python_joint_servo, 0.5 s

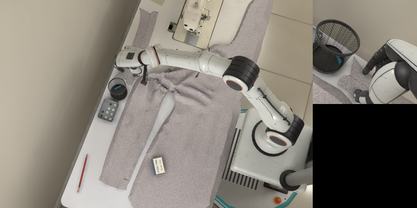R joints 12 39 92 25 16 -41, 769 -107 21, 0 0 -100, 100 -2 0, 26, tips 22 33 176, 21 99 178, 9 62 105, -14 57 94, -31 55 85. Torso joints 441. Camera 434 474 1716, 9 -27 -96, -95 -32 0
arm.servo_j([0.215, 0.684, 1.606, 0.430, 0.282, -0.721])
arm.gripper.move(0.026)
arm.move_thumb(0.022, 0.033, 0.176)
arm.move_index(0.021, 0.099, 0.178)
arm.move_middle(0.009, 0.062, 0.105)
arm.move_ring(-0.014, 0.057, 0.094)
arm.move_little(-0.031, 0.055, 0.085)
torso.move(0.441)

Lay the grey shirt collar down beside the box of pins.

arm.servo_j([0.215, 0.687, 1.611, 0.450, 0.273, -0.737])
arm.gripper.move(0.000)
arm.move_thumb(0.024, 0.064, 0.168)
arm.move_index(0.025, 0.069, 0.169)
arm.move_middle(0.009, 0.061, 0.100)
arm.move_ring(-0.014, 0.057, 0.090)
arm.move_little(-0.030, 0.056, 0.081)
